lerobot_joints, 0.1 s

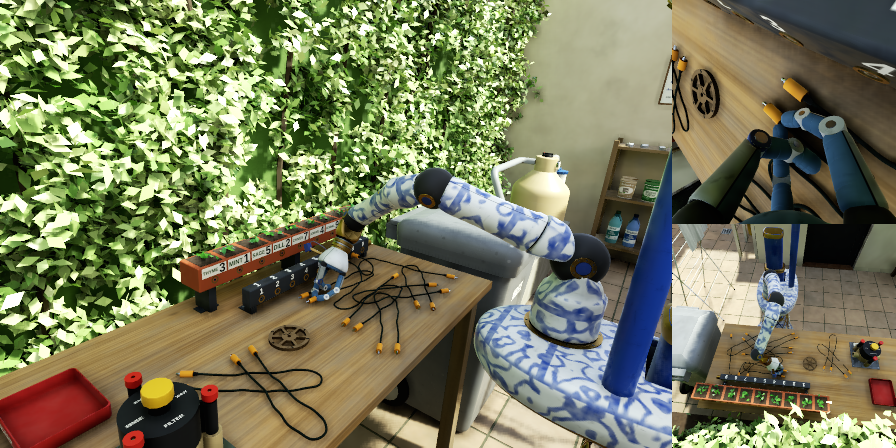R joints -17 66 -34 69 -106 -71 -122, 659 140 15, 6 59 -81, -9 -80 -59, 15, tips 0 29 102, 8 1 142, -9 0 142. Torso joints 485. Base. Camera -16 976 602, 56 -76 -32, -79 -61 4
{"j1.pos": -17.3, "j2.pos": 65.7, "j3.pos": -33.6, "j4.pos": 69.0, "j5.pos": -105.5, "j6.pos": -71.0, "j7.pos": -122.1, "grip.pos": 10, "thumb_x.pos": 0.0, "thumb_y.pos": 28.9, "thumb_z.pos": 102.1, "index_x.pos": 8.3, "index_y.pos": 0.5, "index_z.pos": 142.2, "middle_x.pos": -8.8, "middle_y.pos": 0.1, "middle_z.pos": 142.3, "t1.pos": 485.3, "forward.pos": 0.0, "left.pos": 0.0, "turn_left.pos": 0.0}

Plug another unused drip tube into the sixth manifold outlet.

{"j1.pos": -17.3, "j2.pos": 65.7, "j3.pos": -33.6, "j4.pos": 69.0, "j5.pos": -105.6, "j6.pos": -71.1, "j7.pos": -122.1, "grip.pos": 0, "thumb_x.pos": 0.0, "thumb_y.pos": 28.8, "thumb_z.pos": 102.1, "index_x.pos": -4.2, "index_y.pos": -0.2, "index_z.pos": 135.9, "middle_x.pos": 3.7, "middle_y.pos": -0.1, "middle_z.pos": 136.0, "t1.pos": 485.4, "forward.pos": 0.0, "left.pos": 0.0, "turn_left.pos": 0.0}
